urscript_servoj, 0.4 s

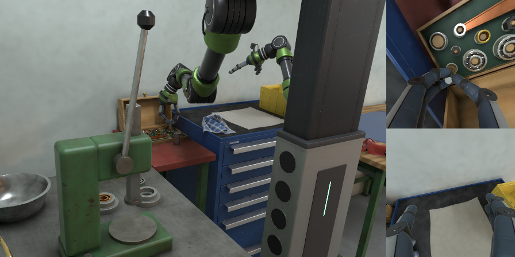R joints 19 13 123 49 -93 81, 627 -300 1192, 76 -9 -64, -12 -99 0, 126, tips 0 -75 146, 12 74 147, -12 74 147. L joints -17 36 59 -33 -87 -102, 677 79 960, -4 -11 -99, 49 86 -11, 3, tips 0 11 145, 12 -10 147, -12 -7 146. Torso joints 735. Base. Camera -764 840 1489, 80 -50 -33, -51 -86 6
servoj([0.3360, 0.2222, 2.1416, 0.8551, -1.6164, 1.4073]) # right
rq_move(0) # right
set_thumb([0.000, -0.075, 0.146]) # right
set_index([0.012, 0.074, 0.147]) # right
set_middle([-0.012, 0.074, 0.147]) # right
servoj([-0.3041, 0.6296, 1.0376, -0.5672, -1.5211, -1.7871]) # left
rq_move(250) # left
set_thumb([0.000, 0.011, 0.145]) # left
set_index([0.012, -0.010, 0.147]) # left
set_middle([-0.012, -0.007, 0.146]) # left
set_torso([0.735])
set_base([0.000, 0.000, 0.0000])

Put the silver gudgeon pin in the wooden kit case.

servoj([-0.3046, 0.6289, 1.0134, -0.5682, -1.5005, -1.7731]) # left
rq_move(254) # left
set_thumb([0.000, 0.006, 0.143]) # left
set_index([0.012, -0.003, 0.144]) # left
set_middle([-0.012, -0.003, 0.145]) # left
set_base([0.000, 0.000, 0.0001])
